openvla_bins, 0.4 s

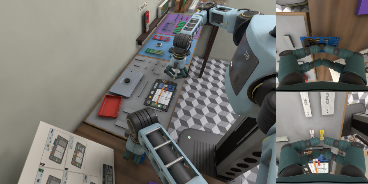R 214 -83 844, 1 74 67, 88 31 -35, 6, tips 19 -11 109, 19 11 109, -19 11 109, -19 -11 109. L -6 222 554, -7 64 76, -41 68 -61, 8, tips 19 12 109, 19 -12 109, -19 -6 107, -19 6 107. Base. Camera 586, -5 -68 -73

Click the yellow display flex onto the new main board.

129 136 136 128 128 128 13 128 128 128 128 128 128 128 128 128 128 128 128 128 128 128 128 128 128 0 128 128 128 128 128 128 128 128 128 128 128 128 128 128 128
